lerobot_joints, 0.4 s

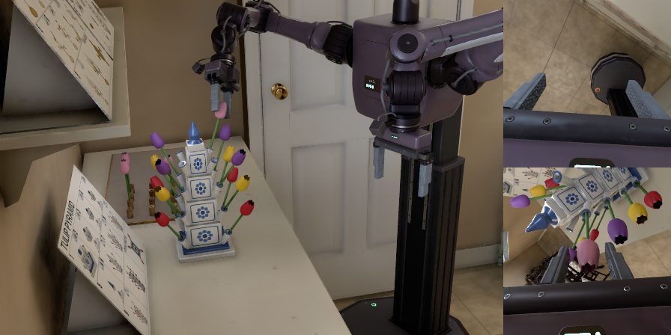R joints 124 67 -108 111 -58 18 27, 543 -197 353, 42 47 -77, -76 -28 -59, 47. L joints -25 130 29 109 -74 33 133, 445 335 298, 0 0 -100, 0 -100 0, 110. Torso joints 771. Base. Camera 1383 1105 852, -53 -75 -40, -80 60 -5
{"right_j1.pos": 124.2, "right_j2.pos": 67.4, "right_j3.pos": -107.5, "right_j4.pos": 111.4, "right_j5.pos": -57.5, "right_j6.pos": 17.5, "right_j7.pos": 27.3, "right_grip.pos": 43, "left_j1.pos": -25.2, "left_j2.pos": 130.3, "left_j3.pos": 28.7, "left_j4.pos": 109.2, "left_j5.pos": -73.9, "left_j6.pos": 32.6, "left_j7.pos": 132.8, "left_grip.pos": 100, "t1.pos": 771.1, "forward.pos": 0.0, "left.pos": 0.0, "turn_left.pos": 0.0}

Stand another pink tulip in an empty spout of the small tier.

{"right_j1.pos": 129.6, "right_j2.pos": 70.7, "right_j3.pos": -104.1, "right_j4.pos": 110.0, "right_j5.pos": -66.9, "right_j6.pos": 22.8, "right_j7.pos": 27.6, "right_grip.pos": 43, "left_j1.pos": -25.3, "left_j2.pos": 130.3, "left_j3.pos": 28.7, "left_j4.pos": 109.1, "left_j5.pos": -73.9, "left_j6.pos": 32.6, "left_j7.pos": 132.8, "left_grip.pos": 100, "t1.pos": 771.1, "forward.pos": 0.0, "left.pos": 0.1, "turn_left.pos": 0.0}
